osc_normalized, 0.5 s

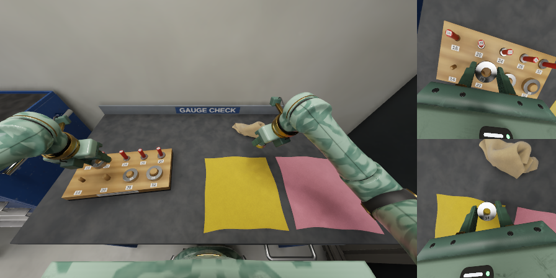R 478 -194 946, 35 15 -93, 39 -92 0, 39. L 402 375 936, 29 4 -96, 16 -99 0, 45. Base. Head 0 50. Camera 152 0 1346, 64 0 -77, 0 -100 0

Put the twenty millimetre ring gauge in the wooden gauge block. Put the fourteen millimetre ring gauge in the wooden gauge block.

[-0.062, 0.074, 0.001, -0.002, -0.004, 0.045, 0.47, -0.076, -0.002, -0.049, 0.001, 0.007, 0.014, 0.37, 0.000, 0.000, 0.000, 0.000, 0.000]
